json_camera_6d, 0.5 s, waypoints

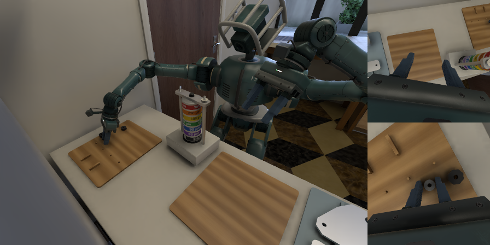R -383 85 847, -32 88 36, -53 -48 70, 30. L 189 -29 454, -50 81 31, -40 -53 75, 63. Base. Camera 573, -4 -81 -59
{"right": {"position": [-0.383, 0.085, 0.847], "rotation": [-0.784, -0.031, -0.620, -0.531, -0.482, 0.696], "gripper": 0.030}, "left": {"position": [0.189, -0.029, 0.454], "rotation": [-0.772, -0.252, -0.584, -0.397, -0.526, 0.752], "gripper": 0.063}, "base": [0.000, 0.000, 0.000]}

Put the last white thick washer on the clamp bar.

{"right": {"position": [-0.383, 0.085, 0.847], "rotation": [-0.784, -0.032, -0.620, -0.531, -0.482, 0.697], "gripper": 0.017}, "left": {"position": [0.189, -0.029, 0.454], "rotation": [-0.772, -0.252, -0.584, -0.397, -0.526, 0.752], "gripper": 0.063}, "base": [0.000, 0.000, 0.000]}
